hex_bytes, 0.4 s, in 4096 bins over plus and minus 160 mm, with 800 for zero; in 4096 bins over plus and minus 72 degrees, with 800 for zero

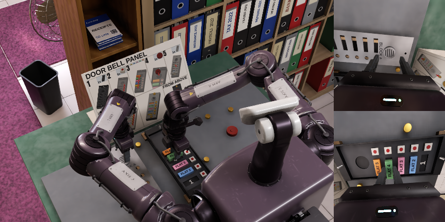R 30 1373 944, 0 100 1, 51 1 -86, 19. L -161 1349 933, 0 100 0, -51 0 86, 60. Base. Camera 1441, 0 77 64, 100 0 0

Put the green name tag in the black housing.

80D803857800800800FFF80080080080080080074F800800800
